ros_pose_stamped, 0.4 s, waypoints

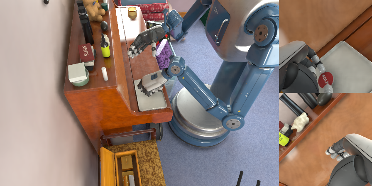R 583 12 974, 44 82 -36, 78 -55 -31, 136, tips 21 -16 175, 30 148 177, 6 149 178, -18 150 173, -40 147 146. L 546 133 759, -1 -1 -100, -99 14 1, 20, tips 24 -37 154, 24 -95 156, 9 -63 93, -14 -59 83, -31 -58 75. Camera 717 801 1652, -9 -60 -80, -99 16 0
right_pose: {position: {x: 0.5829, y: 0.0116, z: 0.9740}, orientation: {x: -0.768, y: -0.300, z: -0.429, w: 0.370}}
right_gripper: {position: 0.1363}
right_thumb: {thumb_x: 0.0212, thumb_y: -0.0155, thumb_z: 0.1753}
right_index: {index_x: 0.0299, index_y: 0.1485, index_z: 0.1770}
right_middle: {middle_x: 0.0056, middle_y: 0.1492, middle_z: 0.1779}
right_ring: {ring_x: -0.0178, ring_y: 0.1497, ring_z: 0.1727}
right_little: {little_x: -0.0399, little_y: 0.1470, little_z: 0.1459}
left_pose: {position: {x: 0.5456, y: 0.1327, z: 0.7594}, orientation: {x: 0.657, y: -0.753, z: 0.001, w: 0.006}}
left_gripper: {position: 0.0202}
left_thumb: {thumb_x: 0.0241, thumb_y: -0.0374, thumb_z: 0.1544}
left_index: {index_x: 0.0243, index_y: -0.0950, index_z: 0.1557}
left_middle: {middle_x: 0.0094, middle_y: -0.0627, middle_z: 0.0932}
left_ring: {ring_x: -0.0140, ring_y: -0.0587, ring_z: 0.0831}
left_little: {little_x: -0.0305, little_y: -0.0578, little_z: 0.0754}

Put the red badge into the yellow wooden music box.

right_pose: {position: {x: 0.5829, y: 0.0114, z: 0.9738}, orientation: {x: -0.768, y: -0.300, z: -0.429, w: 0.369}}
right_index: {index_x: 0.0299, index_y: 0.1484, index_z: 0.1770}
left_pose: {position: {x: 0.5465, y: 0.1327, z: 0.7903}, orientation: {x: 0.658, y: -0.753, z: 0.001, w: 0.005}}
left_gripper: {position: 0.0048}
left_thumb: {thumb_x: 0.0241, thumb_y: -0.0439, thumb_z: 0.1525}
left_index: {index_x: 0.0252, index_y: -0.0885, index_z: 0.1542}
left_middle: {middle_x: 0.0093, middle_y: -0.0639, middle_z: 0.0905}
left_ring: {ring_x: -0.0145, ring_y: -0.0604, ring_z: 0.0805}
left_little: {little_x: -0.0307, little_y: -0.0588, little_z: 0.0729}
